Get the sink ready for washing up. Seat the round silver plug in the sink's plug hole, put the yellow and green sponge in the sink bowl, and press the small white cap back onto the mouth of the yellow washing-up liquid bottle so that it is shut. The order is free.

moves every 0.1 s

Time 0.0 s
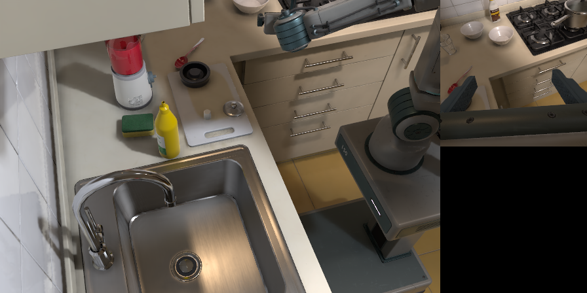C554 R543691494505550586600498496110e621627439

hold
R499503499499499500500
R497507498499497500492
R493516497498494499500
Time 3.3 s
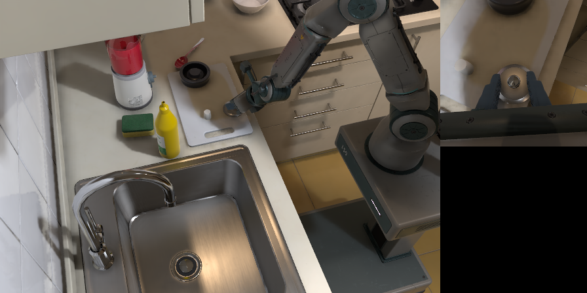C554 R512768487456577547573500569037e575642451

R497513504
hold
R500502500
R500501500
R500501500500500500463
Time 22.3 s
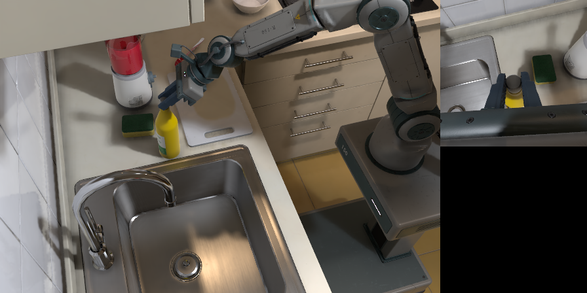C554 R464723446429570494491500600021e580638439

R501520500500500496500
R500521500
hold
R500508501
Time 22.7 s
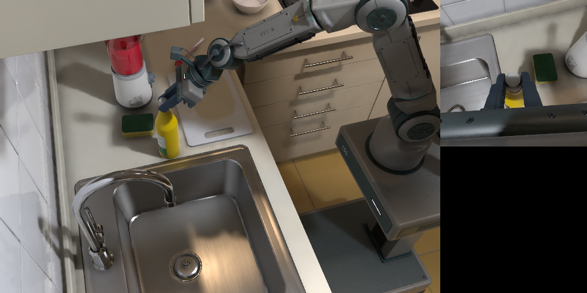C554 R464725446429571494491500600022e579638439

R500502501500500499500
R500496500
R501491501500500500500
R500491500
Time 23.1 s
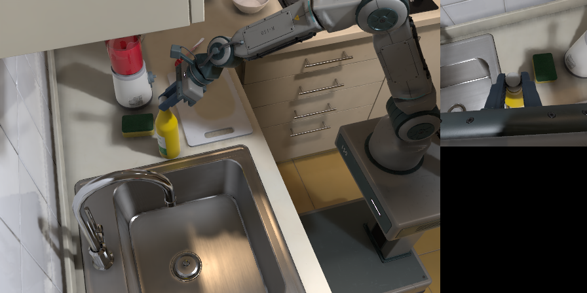C554 R464724446430571493491500600021e580638438

hold
hold
hold
R500505500
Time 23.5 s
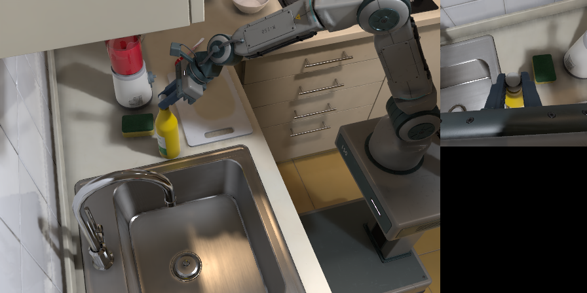C554 R464723446430571493491500600021e580638437

R500510500500500500519
R500509500
hold
hold
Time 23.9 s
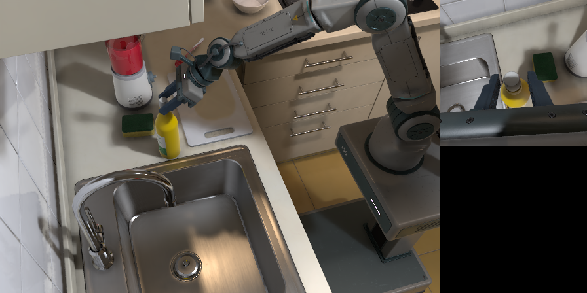C554 R464725446430571494491500600040e579638439

hold
hold
R500496500
R501491500
R501483500
